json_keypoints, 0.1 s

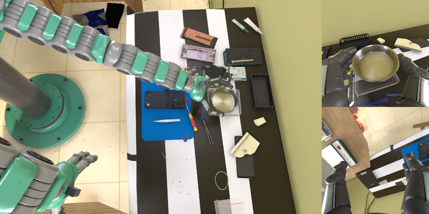R 669 -410 1028, 0 0 -100, 21 98 0, 126, tips 0 -75 146, 12 74 147, -12 74 147. L 1061 -30 774, 93 -9 -37, -14 -99 -10, 94, tips 0 59 145, 12 -50 147, -12 -55 146. Camera 874 -383 1651, -5 31 -95, 99 16 0
{"right": {"points": [668.9, -410.4, 1147.7, 653.7, -481.9, 1027.7, 684.1, -339.0, 1027.7], "thumb": [0.0, -74.9, 145.6], "index": [11.5, 73.6, 146.7], "middle": [-11.5, 73.6, 146.7]}, "left": {"points": [949.5, -18.8, 818.2, 1053.0, -86.1, 768.7, 1068.5, 26.6, 780.0], "thumb": [0.0, 58.7, 145.4], "index": [11.5, -50.2, 146.9], "middle": [-11.5, -55.3, 146.1]}}

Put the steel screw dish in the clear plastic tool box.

{"right": {"points": [668.9, -410.5, 1147.7, 653.7, -481.9, 1027.7, 684.1, -339.0, 1027.7]}, "left": {"points": [954.9, -12.0, 814.3, 1060.2, -70.9, 766.4, 1072.8, 27.2, 776.5], "thumb": [0.0, 56.2, 146.1], "index": [11.5, -50.5, 146.9], "middle": [-11.5, -51.3, 147.0]}}
